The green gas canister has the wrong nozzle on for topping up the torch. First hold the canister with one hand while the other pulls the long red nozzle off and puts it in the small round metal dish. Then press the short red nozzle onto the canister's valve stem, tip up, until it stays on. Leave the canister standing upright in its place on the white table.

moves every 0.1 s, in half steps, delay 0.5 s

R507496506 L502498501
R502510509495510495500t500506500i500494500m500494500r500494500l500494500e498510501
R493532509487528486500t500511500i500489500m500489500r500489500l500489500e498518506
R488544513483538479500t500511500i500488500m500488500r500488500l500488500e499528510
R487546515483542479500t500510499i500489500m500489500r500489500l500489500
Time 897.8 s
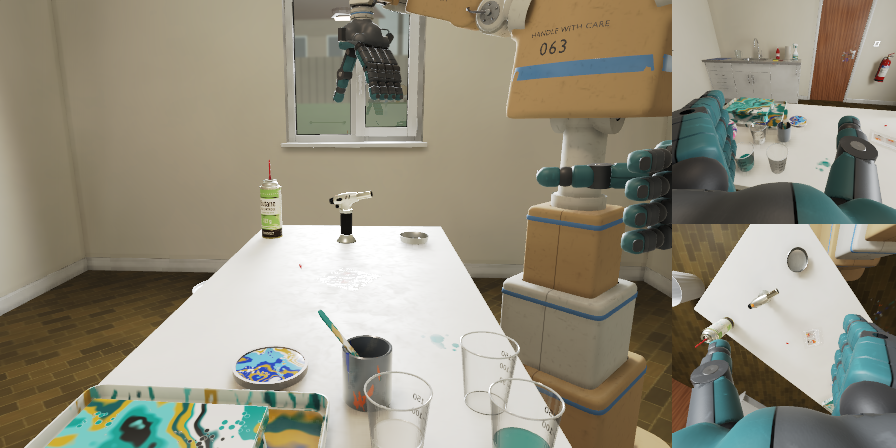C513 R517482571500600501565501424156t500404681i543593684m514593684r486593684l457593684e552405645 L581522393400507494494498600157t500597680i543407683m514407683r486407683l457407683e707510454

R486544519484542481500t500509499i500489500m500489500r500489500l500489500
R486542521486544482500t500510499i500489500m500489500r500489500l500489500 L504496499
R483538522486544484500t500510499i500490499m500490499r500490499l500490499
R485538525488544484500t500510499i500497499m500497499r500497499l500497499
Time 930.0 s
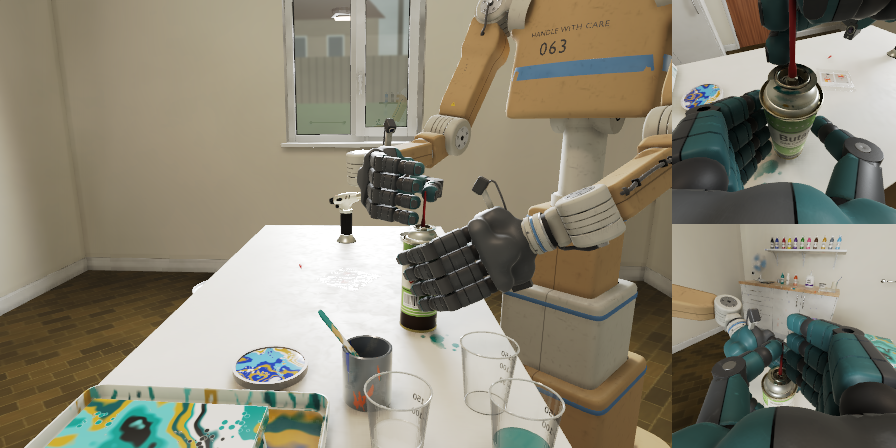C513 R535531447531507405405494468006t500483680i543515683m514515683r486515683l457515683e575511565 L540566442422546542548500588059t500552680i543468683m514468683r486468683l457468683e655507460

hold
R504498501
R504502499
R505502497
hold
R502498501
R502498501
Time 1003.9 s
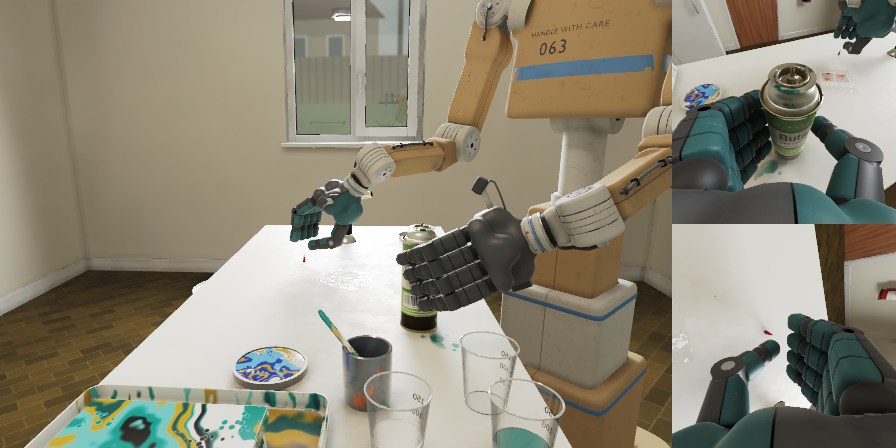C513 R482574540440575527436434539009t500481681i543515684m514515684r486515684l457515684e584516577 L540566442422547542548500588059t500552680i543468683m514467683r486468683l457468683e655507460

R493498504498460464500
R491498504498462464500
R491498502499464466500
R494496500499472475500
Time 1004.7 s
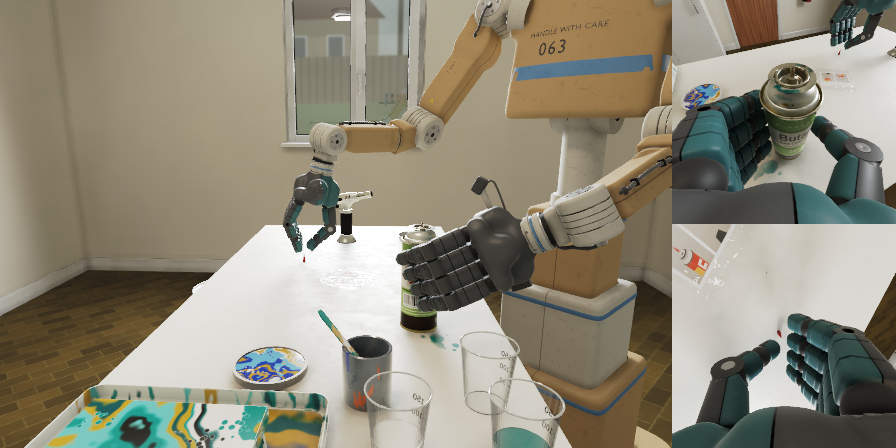C513 R478576541478598501403479488009t500481681i543515684m514515684r486515684l457515684e560505589 L540566442422547542548500588059t500552680i543468683m514467683r486468683l457468683e655507460

hold
hold
hold
Rt500499500i500504500m500504500r500504500l500504500
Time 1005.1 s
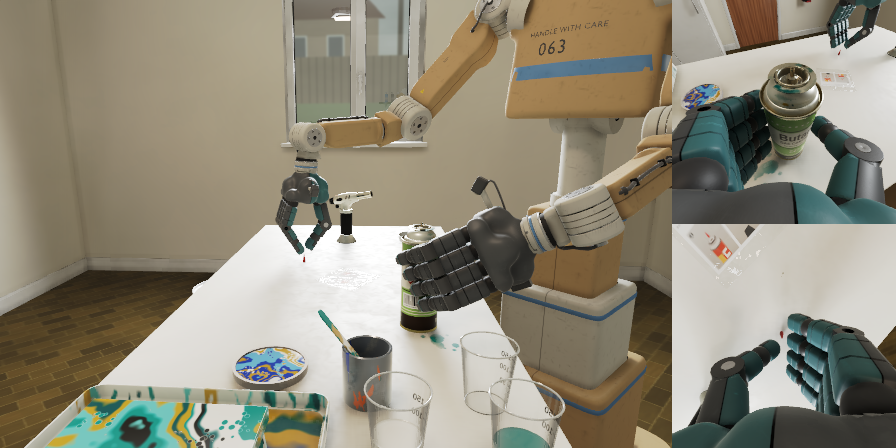C513 R476576541493600497404492473009t500481681i543515684m514515684r486515684l457515684e553499586 L540566442422547542548500588059t500552680i543468683m514467683r486468683l457468683e655507460

hold
hold
hold
hold
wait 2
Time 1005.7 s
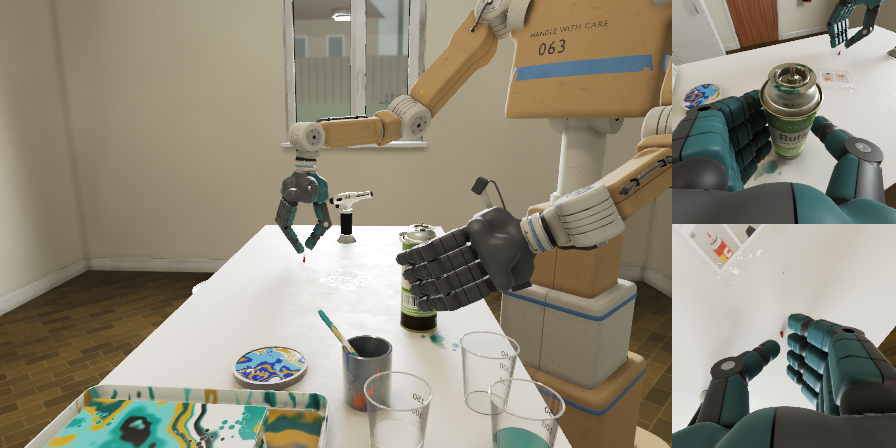C513 R476576541493600497404493473010t500481681i543517684m514517684r486517684l457517684e553499586 L540566442422547542548500588059t500552680i543468683m514467683r486468683l457468683e655507460

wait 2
R504506501
R501516502
R501518504
R501516502
R502516501
R502514501
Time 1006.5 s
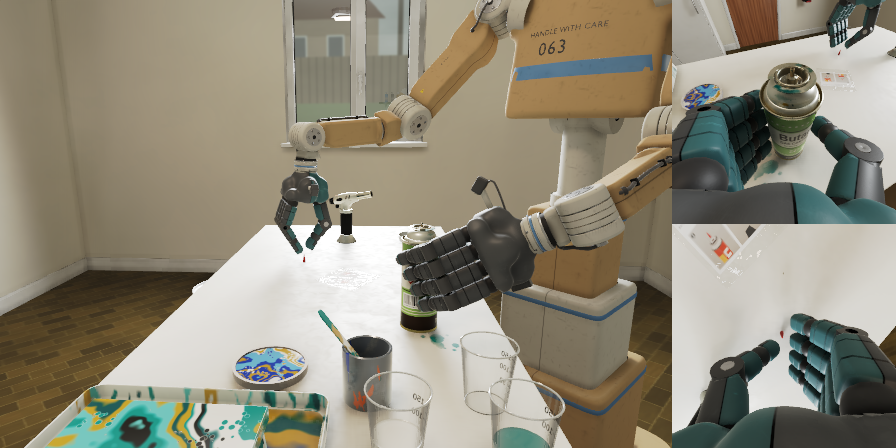C513 R476576541493600497404493473013t500480681i543519684m514519684r486519684l457519684e553499586 L540566442422547542548500588059t500552680i543468683m514467683r486468683l457468683e655507460

R504508501
hold
hold
hold
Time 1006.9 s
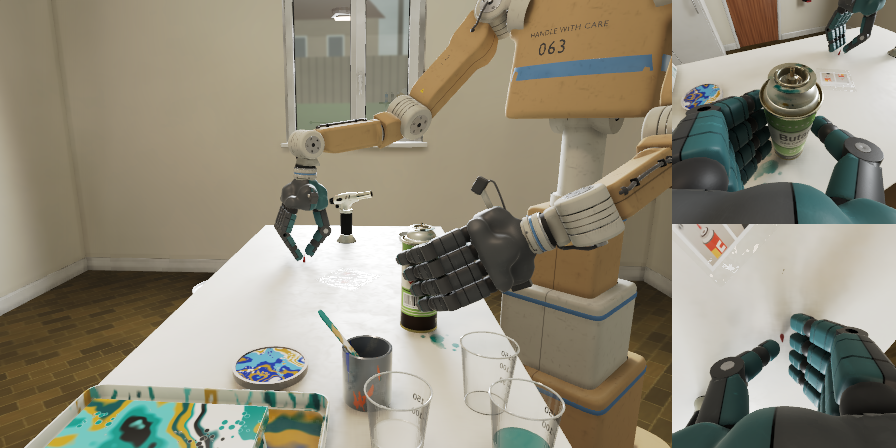C513 R476581541493600497404493473013t500480681i543519684m514519684r486519684l457519684e552499584 L540566442422547542548500588059t500552680i543468683m514467683r486468683l457468683e655507460

hold
Rt500504500i500492500m500492500r500492500l500492500
hold
hold
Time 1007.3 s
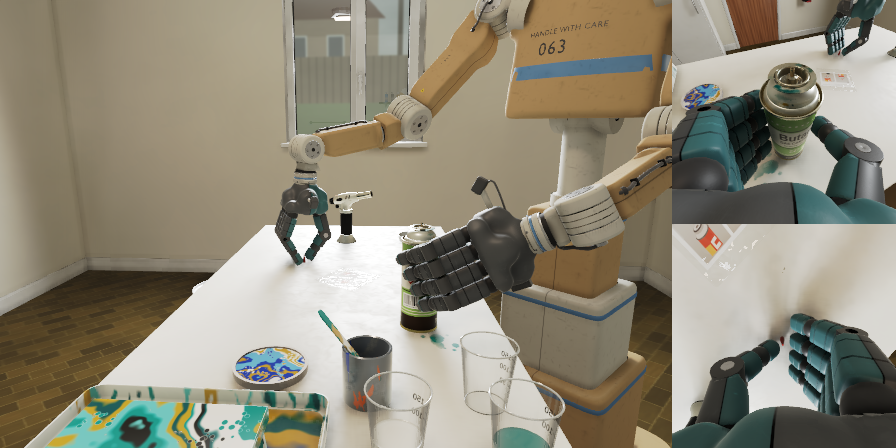C513 R476583542493600497404493473013t500480681i543519684m514519684r486519684l457519684e553499583 L540566442422547542548500588059t500552680i543468683m514467683r486468683l457468683e655507460

hold
hold
hold
hold
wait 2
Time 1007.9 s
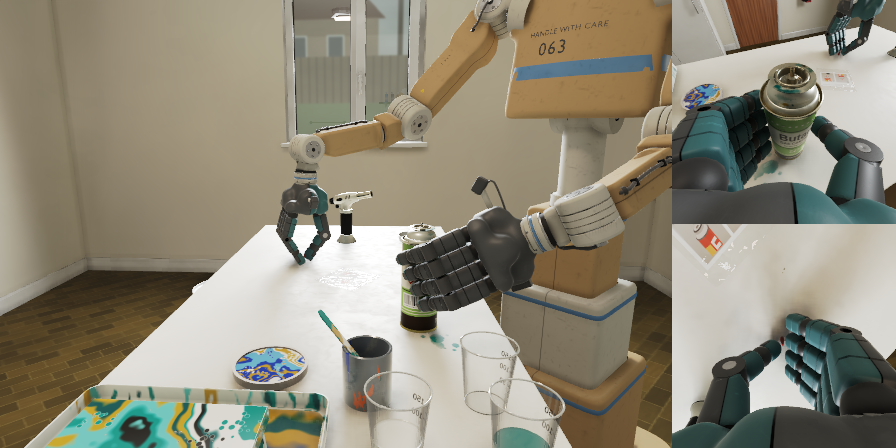C513 R476583542493600497404493473004t500483681i543512684m514512684r486512684l457512684e553499583 L540566442422547542548500588059t500552680i543468683m514467683r486468683l457468683e655507460

Rt500504498i500498498m500498498r500498498l500498498
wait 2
Rt500503499i500499499m500499499r500499499l500499499
Rt500504500i500498500m500498500r500498500l500498500
Rt500505499
Rt500505499i500498500m500498500r500498500l500498500
Rt500505499i500498500m500498500r500498500l500498500
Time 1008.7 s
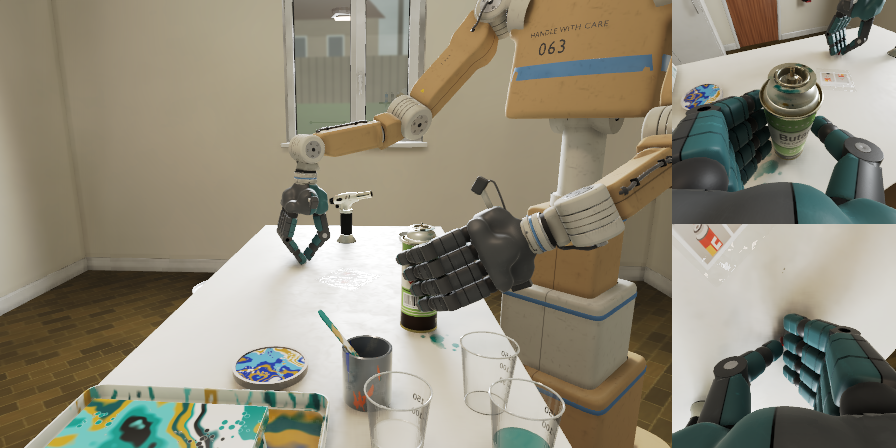C513 R476583542493600497404493473000t500486680i543510682m514510682r486510682l457510682e553499583 L540566442422547542548500588059t500552680i543468683m514467683r486468683l457468683e655507460

hold
Rt500504498i500498499m500498499r500498499l500498499
hold
hold
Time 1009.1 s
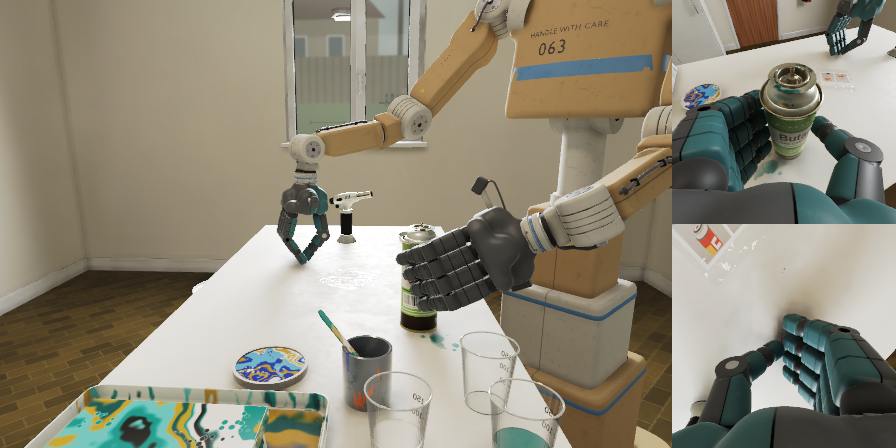C513 R476583542493600497404493473000t500487680i543509682m514509682r486509682l457509682e553499583 L540566442422547542548500588059t500552680i543468683m514467683r486468683l457468683e655507460

R502484499
R502472499
R505462497
R507458496
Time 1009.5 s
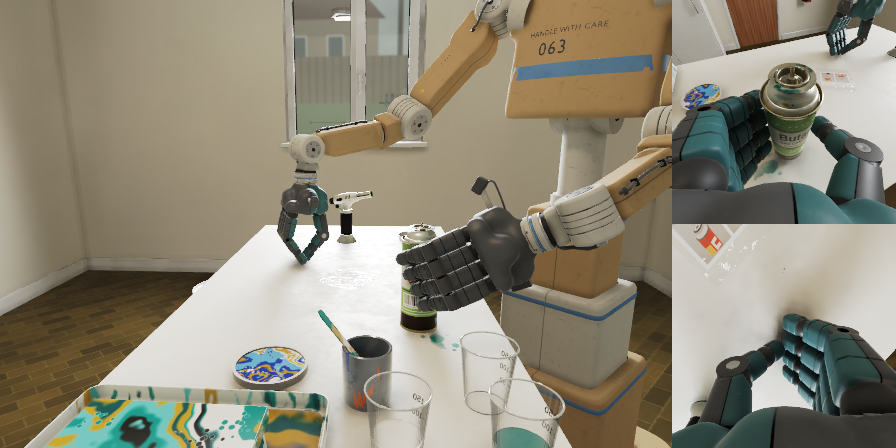C513 R476583542493600497404493473000t500488680i543509683m514509683r486509683l457509683e553499583 L540566442422547542548500588059t500552680i543468683m514467683r486468683l457468683e655507460

R506458493
R506462493
R505474495
hold
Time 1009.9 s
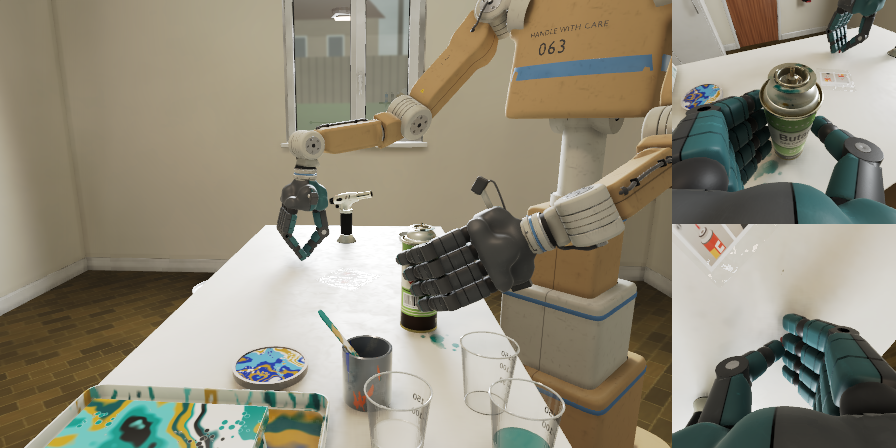C513 R476580541493600497404492473000t500488680i543508682m514508682r486508682l457508682e553499584 L540566442422547542548500588059t500552680i543468683m514467683r486468683l457468683e655507460

hold
hold
R510482486 L504484501
R517468469 L501474502
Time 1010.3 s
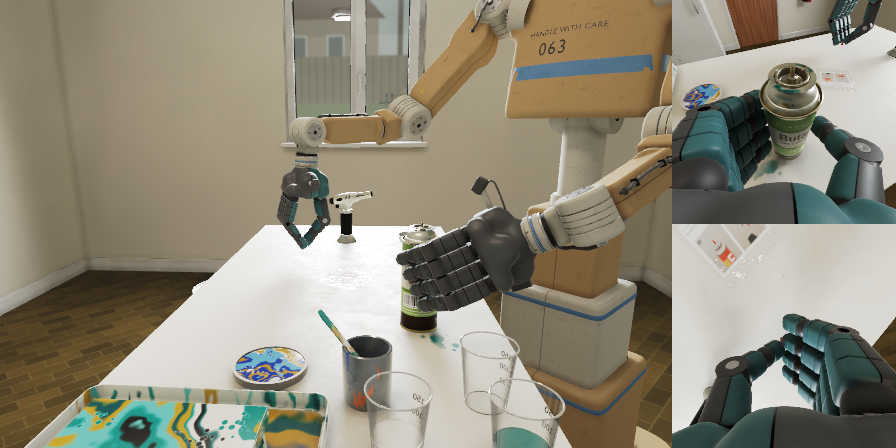C513 R477572540492600497404492473000t500488680i543508682m514508682r486508682l457508682e553499586 L540566442422547542548500588059t500552680i543468683m514467683r486468683l457468683e655507460

R521454454 L491474504
R525446447 L483482508
R527442439 L476486510
R530442436 L475490510
R531444432 L475494510
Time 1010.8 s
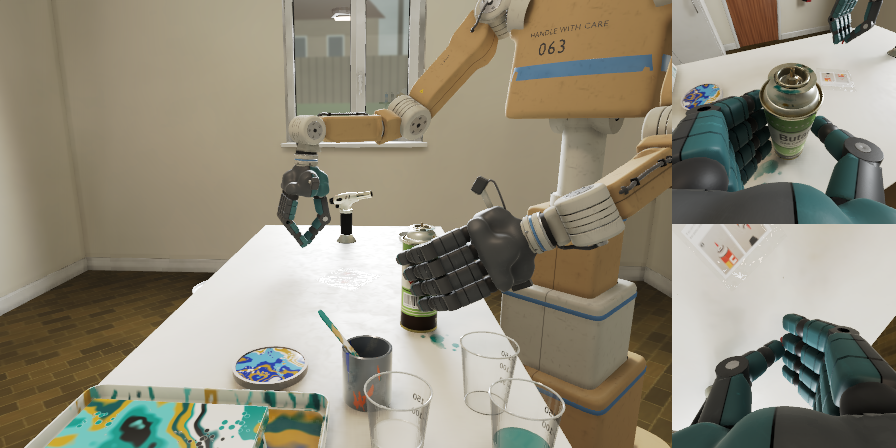C513 R477571539493600497404493473000t500488680i543508682m514508682r486508682l457508682e553499586 L540565442422547542548500588059t500552680i543468683m514467683r486468683l457468683e656507460

R534448430 L476496510
R537450427 L481496509
R539456428 L486498506
R541460426 L493502504
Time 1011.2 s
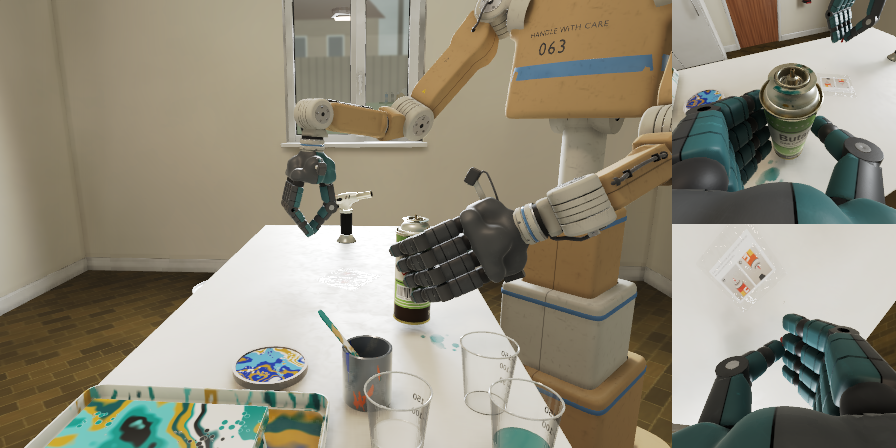C513 R482561528493600497404492473000t500488680i543508682m514508682r486508682l457508682e554499581 L536562443422547542548500588059t500552680i543468683m514467683r486468683l457468683e654506461

R542462424 L499504504
R540462424 L503504503
R541464426 L506504502
R542464424 L506500502
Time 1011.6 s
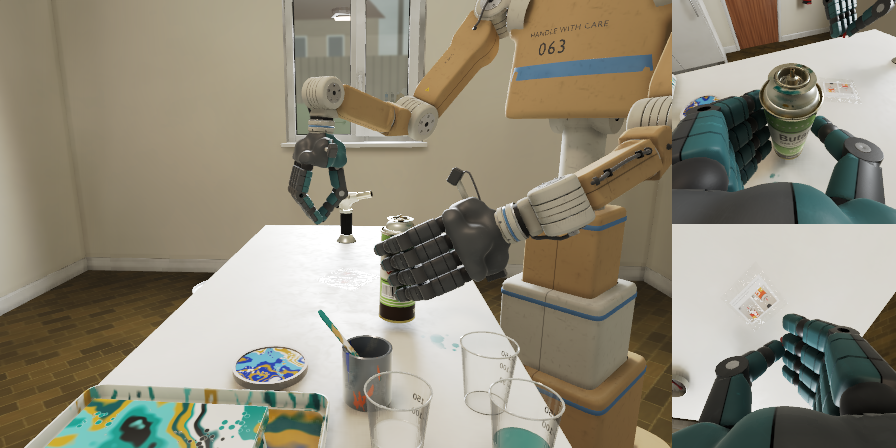C513 R489550512493600497404492473000t500488680i543508682m514508682r486508682l457508682e555499570 L530563445422547542548500588059t500552680i543468683m514467683r486468683l457468683e648503460

R542464424
R541464426
R541466426
R546470425
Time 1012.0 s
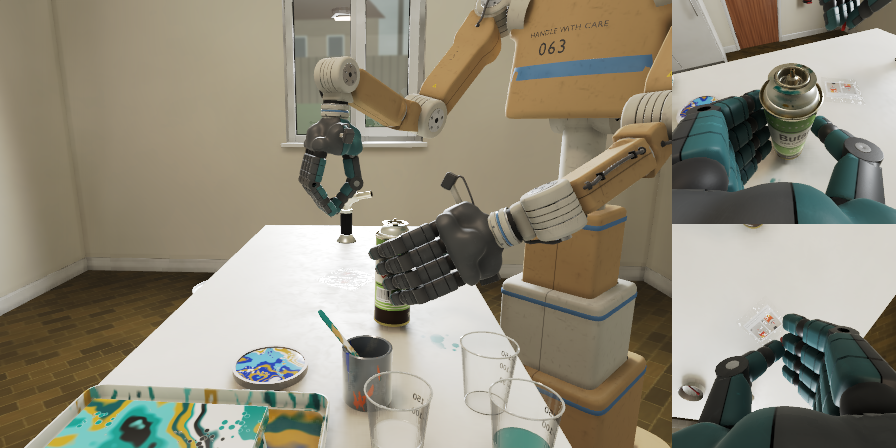C513 R497543496493600497404493473000t500488680i543508682m514508682r486508682l457508682e558497557 L529565445422547542548500588059t500552680i543468683m514467683r486468683l457468683e645501460

R547476426
R551484427
R552490431
R550496441
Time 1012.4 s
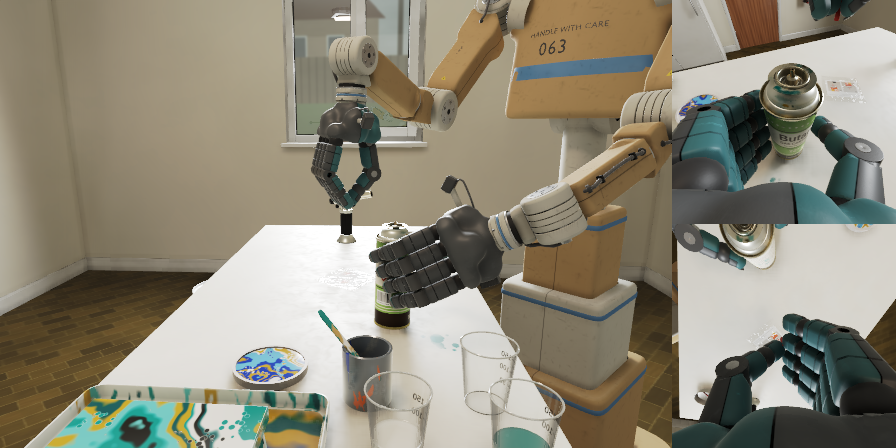C513 R505536479493600497404493473000t500488680i543508682m514508682r486508682l457508682e562493543 L529566445422547542548500588059t500552680i543468683m514467683r486468683l457468683e645501459

R544498452
R533498463
R523496475
R513496491 L503492505
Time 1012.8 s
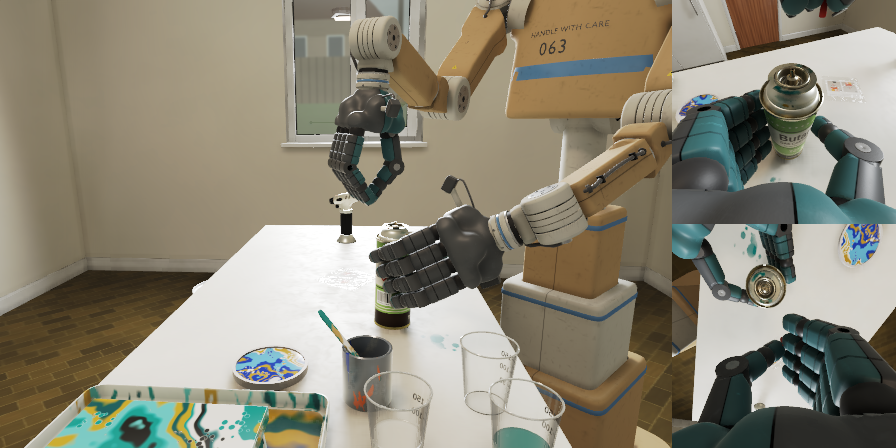C513 R515531463493600498404493473000t500488680i543508682m514508682r486508682l457508682e566487531 L529566445422547542548500588059t500552680i543468683m514467683r486468683l457468683e645501459

hold
R501498504
hold
hold
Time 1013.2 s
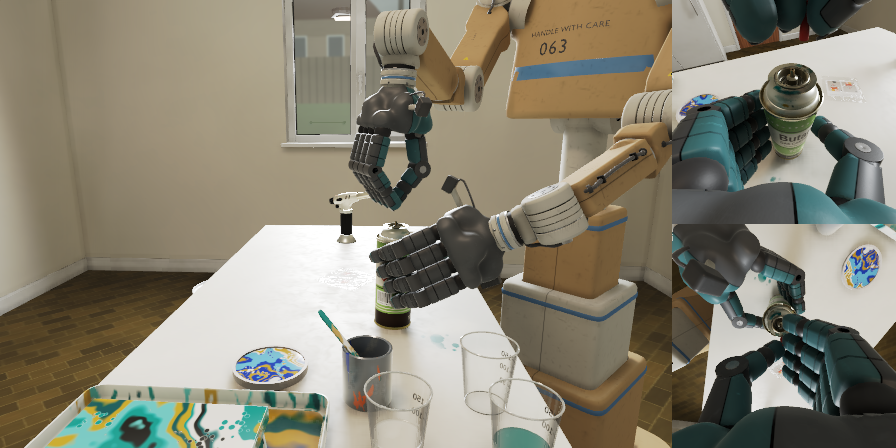C513 R524532451493600498404493473000t500488680i543508682m514508682r486508682l457508682e571483523 L529566445422547542548500588059t500552680i543468683m514467683r486468683l457468683e645501459

R503496503
hold
R501504502
R497510503
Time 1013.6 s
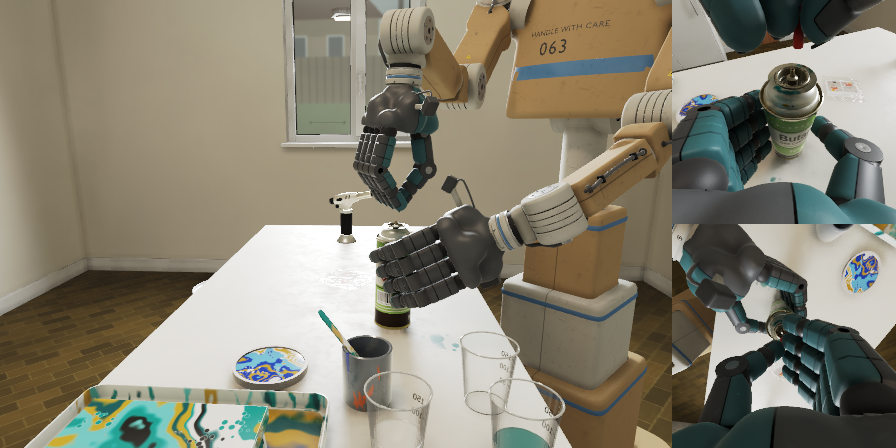C513 R525531450493600497404493473000t500488680i543508682m514508682r486508682l457508682e572482522 L529566445422547542548500588059t500552680i543468683m514467683r486468683l457468683e645501459

R497512503
R499508502
R501504502
hold
R503496505
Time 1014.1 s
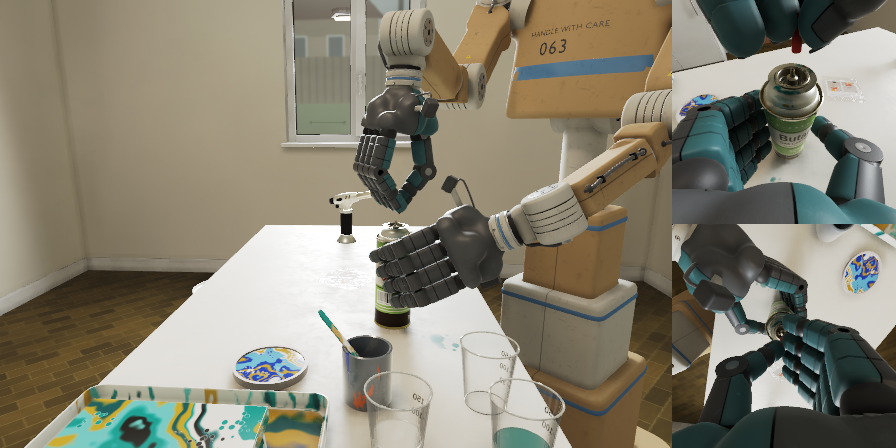C513 R525533449493600497404493473000t500488680i543508682m514508682r486508682l457508682e572482522 L529566445422547542548500588059t500552680i543468683m514467683r486468683l457468683e645501459

hold
hold
R503496503502500501500
hold
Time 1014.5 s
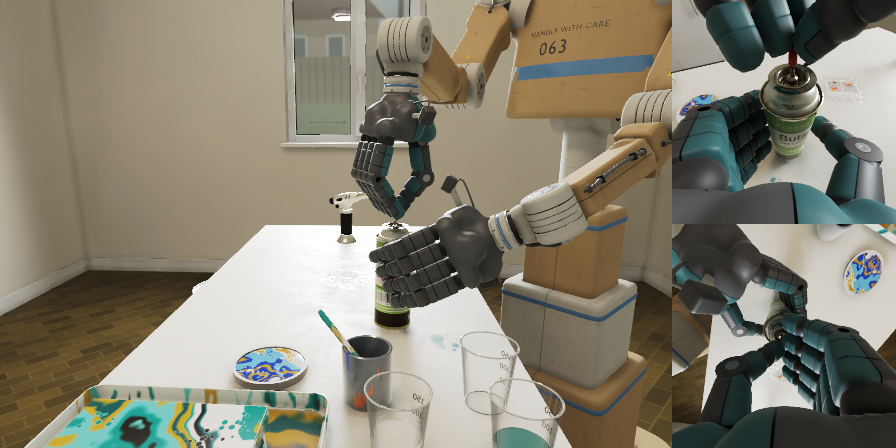C513 R524535449493600497404493473000t500488680i543508682m514508682r486508682l457508682e572482522 L529566445422547542548500588059t500552680i543468683m514467683r486468683l457468683e645501459

hold
R503500505494500500500
R502504507490500499500
R502504507
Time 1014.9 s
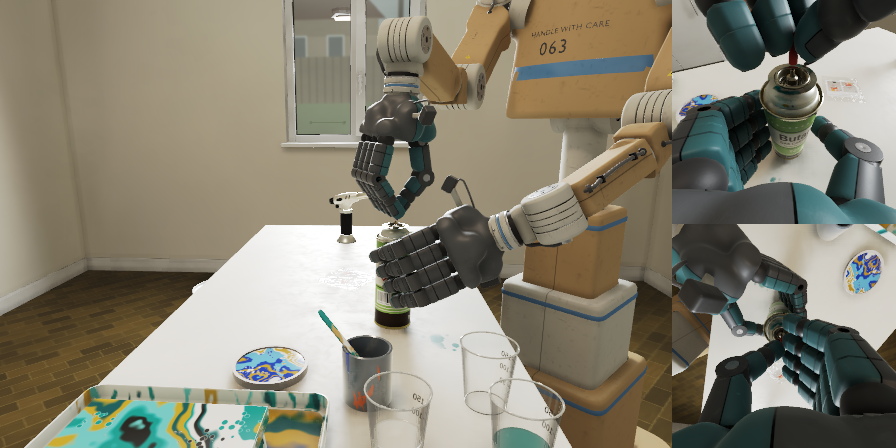C513 R524535449493600497404493473000t500488680i543508682m514508682r486508682l457508682e572482522 L529566445422547542548500588059t500552680i543468683m514467683r486468683l457468683e645501459

hold
hold
hold
hold
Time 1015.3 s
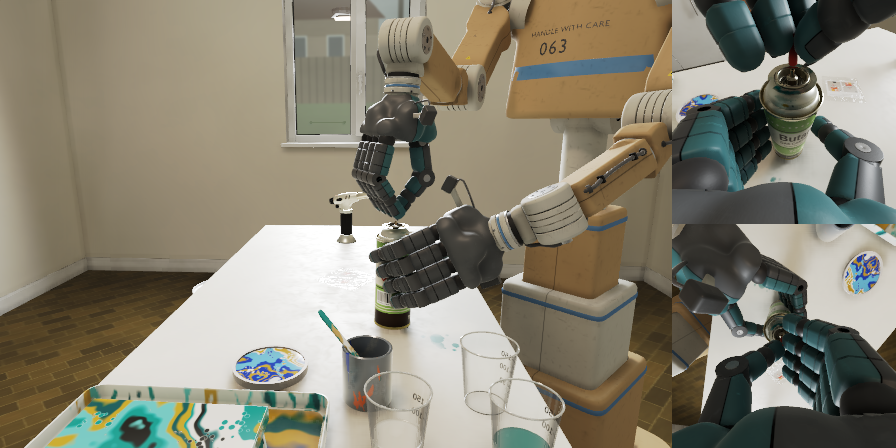C513 R525535449493600495404492473000t500488680i543508682m514508682r486508682l457508682e572483523 L529566445422547542548500588059t500552680i543468683m514467683r486468683l457468683e645501459

hold
hold
hold
R501500502
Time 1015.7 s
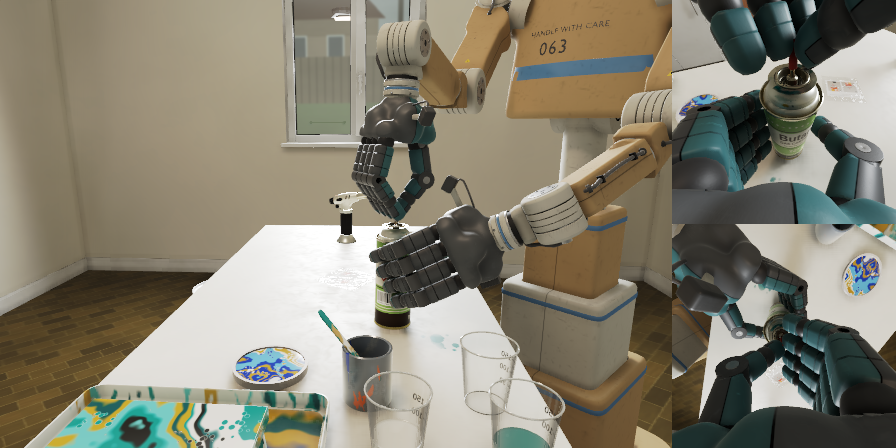C513 R525536449493600494404492473000t500488680i543508682m514508682r486508682l457508682e573485524 L529566445422547542548500588059t500552680i543468683m514467683r486468683l457468683e645501459

R501502502
hold
hold
R503498505
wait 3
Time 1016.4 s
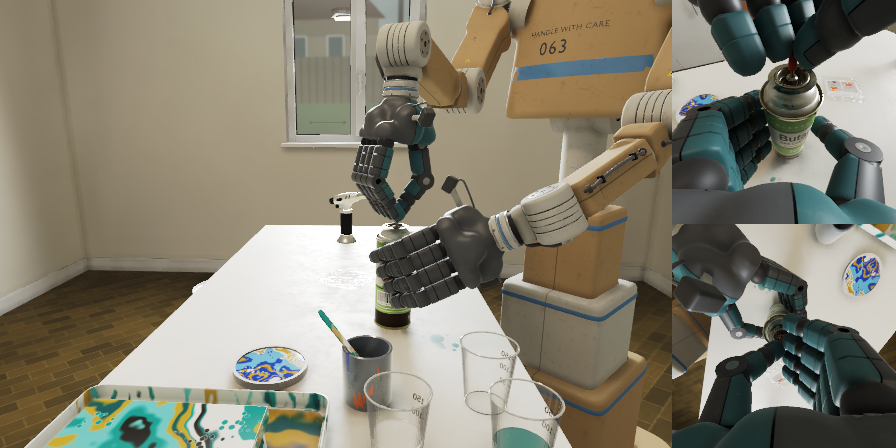C513 R525536449493600494404492473000t500488680i543508682m514508682r486508682l457508682e573485524 L529566445422547542548500588059t500552680i543468683m514467683r486468683l457468683e645501459

R503500503
R503502503
hold
hold
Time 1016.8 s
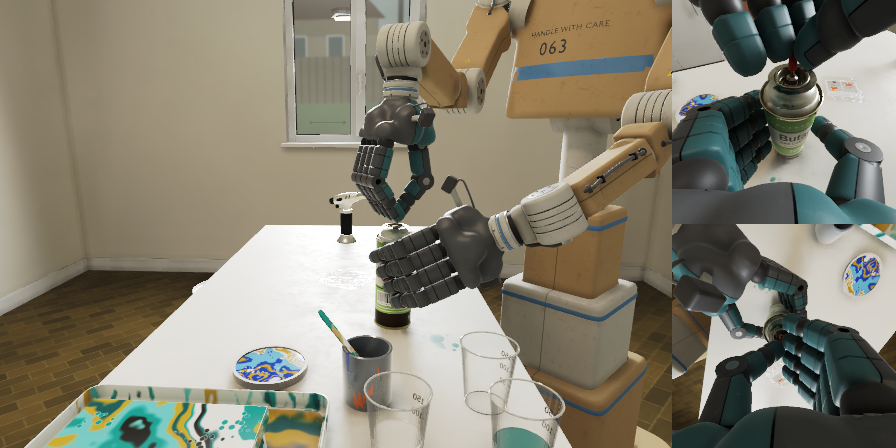C513 R525536449493600494404492474000t500488680i543508682m514508682r486508682l457508682e573485524 L529566445422547542548500588059t500552680i543468683m514467683r486468683l457468683e645501459

hold
hold
hold
R501502504
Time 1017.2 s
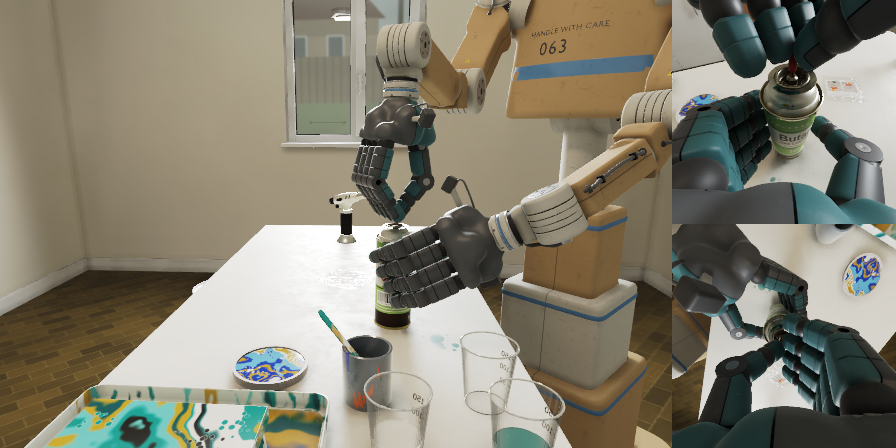C513 R525537449493600494404492473000t500488679i543508682m514508682r486508682l457508682e573485524 L529566445422547542548500588059t500552680i543468683m514467683r486468683l457468683e645501459

hold
R503502505t500499500i500501500m500501500r500501500l500501500
R503504503
Rt500498501
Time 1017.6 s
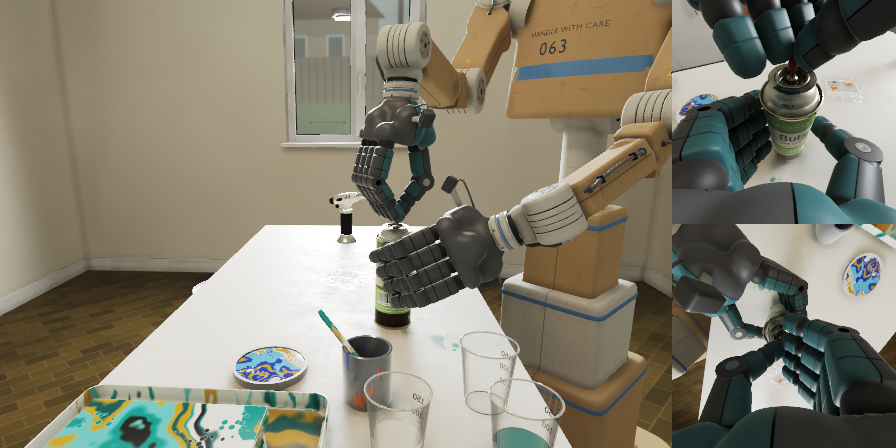C513 R525537449493600494404492474000t500488679i543508682m514508682r486508682l457508682e573485524 L529566445422547542548500588059t500552680i543468683m514467683r486468683l457468683e645501459

Ri500500499m500500499r500500499l500500499
Ri500499499m500499499r500499499l500499499
Ri500498499m500498499r500498499l500498499
hold
